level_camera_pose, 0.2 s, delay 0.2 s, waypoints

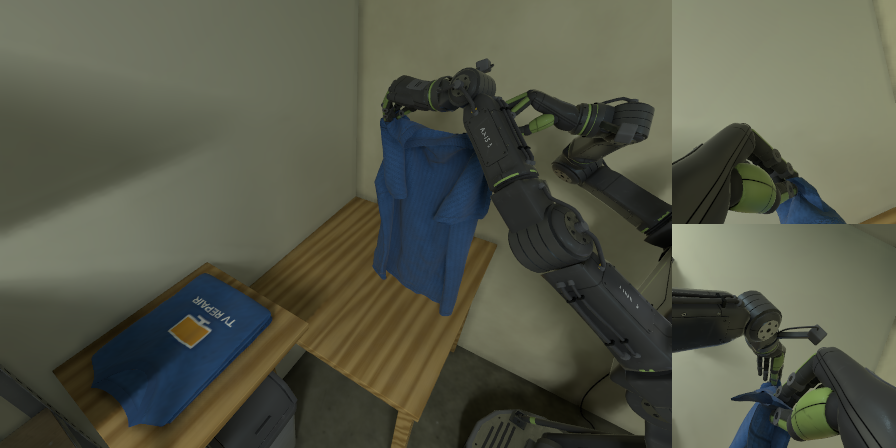R 335 261 663, -78 59 22, -51 -79 34, 1, tips 14 37 125, 21 52 126, 4 54 126, -12 47 122, -28 49 109. L 143 262 792, -19 79 58, 70 53 -48, 0, tips 14 -40 125, 22 -52 126, 5 -50 125, -13 -47 121, -28 -49 109. Base. Camera 1745, -1 60 80, 100 2 0
R584565416422559522449421534001t500500500i500500500m500500500r500500500l500500500 L536565448481579558570553452000t500500500i500500500m500500500r500500500l500500500 B500500500

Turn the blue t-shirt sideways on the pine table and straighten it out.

R584565416422559522449421534000t504535483i498480491m501490495r500501500 L536566448t505468485i496520491m500507496
